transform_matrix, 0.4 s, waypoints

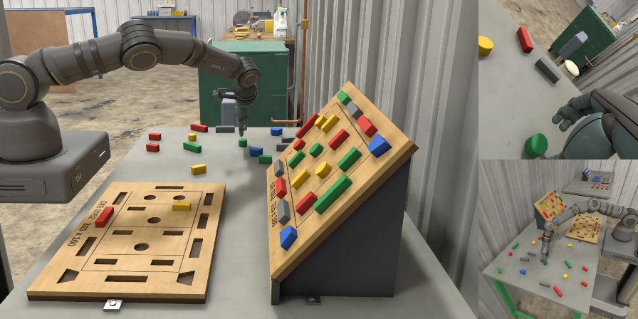R 518 363 55, -1 0 -100, 1 100 0, 45, tips 13 11 104, 18 68 105, 4 68 105. Base. Camera 564 -933 433, -4 94 -34, 100 4 -1
matrix: -1.000 0.007 -0.008 0.518 0.007 1.000 -0.002 0.363 0.008 -0.002 -1.000 0.055; gripper: 0.045; thumb: 0.013 0.011 0.104; index: 0.018 0.068 0.105; middle: 0.004 0.068 0.105
base: 0.000 0.000 0.000

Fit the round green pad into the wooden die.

matrix: -1.000 0.007 -0.002 0.520 0.007 1.000 -0.001 0.369 0.002 -0.001 -1.000 0.047; gripper: 0.046; thumb: 0.013 0.010 0.104
